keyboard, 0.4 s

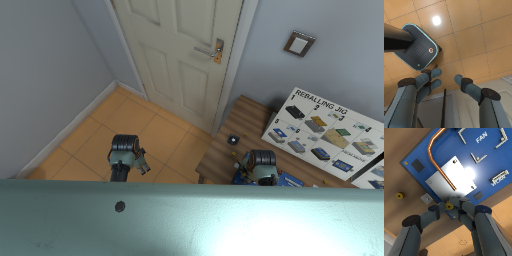R 237 825 167, 0 100 0, 39 0 -92, 4, tips 0 -12 145, 12 11 146, -12 8 147. L -224 790 200, -3 100 -3, -62 1 78, 24, tips 0 21 145, 12 -20 147, -12 -20 146. Base. Camera 872, 0 90 44, 100 0 0

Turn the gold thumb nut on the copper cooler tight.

R> e8 z6 thumb 0 -11 3 index 0 8 2 middle 0 10 3
